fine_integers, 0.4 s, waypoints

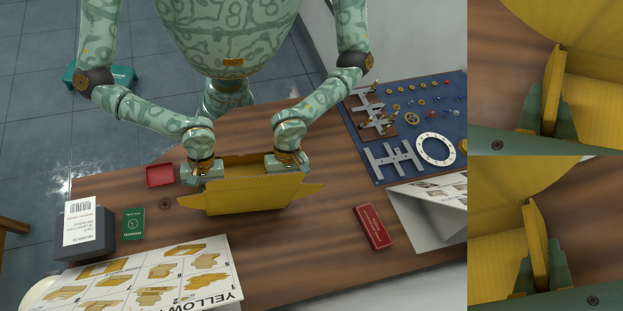R 501 -116 27, 53 -1 -85, -2 -100 0, 9. L 505 109 28, 54 1 -84, -2 -100 -2, 10. Base. Camera 721 -82 757, -43 7 -90, 12 99 2
50061,-11646,2652,30161,-235,8629,945,50459,10900,2805,-29980,332,-8880,961,0,0,0

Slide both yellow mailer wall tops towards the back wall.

50049,-11711,2658,30066,-220,8818,820,50438,11001,2762,-29840,319,-8962,742,1183,-743,0
